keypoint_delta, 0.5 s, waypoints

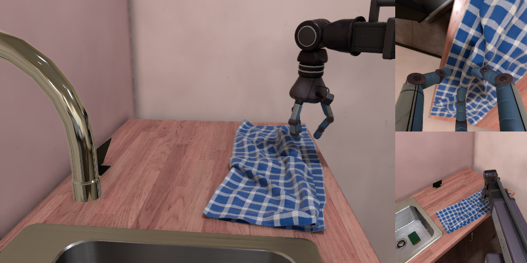R 273 300 934, 0 100 7, -95 -2 30, 44, tips 0 -30 147, 26 15 147, -26 15 146. Camera 369, 0 30 95, 100 1 0

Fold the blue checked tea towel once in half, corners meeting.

R536508696497500495501502469t500499500i501500500m500500500
